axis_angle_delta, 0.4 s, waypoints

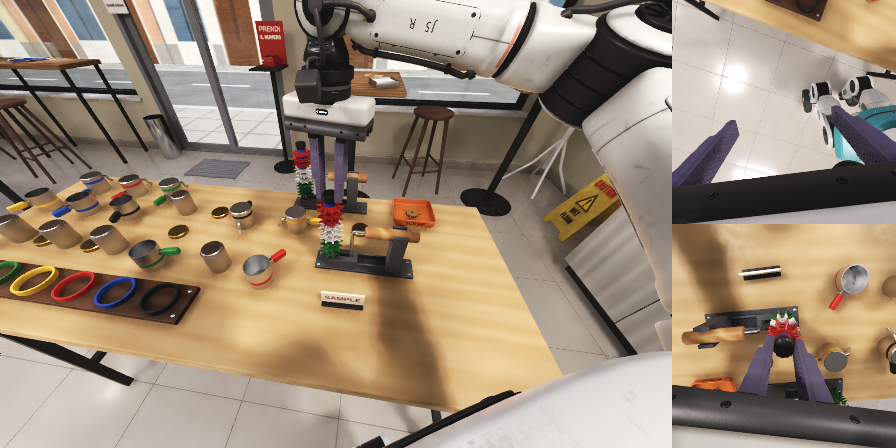R 492 -131 1062, 0 0 -100, 65 76 1, 26. L 255 360 1240, 0 0 -100, 0 -100 0, 128. Base. Head -19 42. Camera 149 -27 1309, 70 -24 -67, -32 -95 0

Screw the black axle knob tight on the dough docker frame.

right position: -0.1 0.0 0.0; rotation: -0.01 0.01 -1.00 51.1; gripper: 0.0
left position: 0.0 0.0 0.0
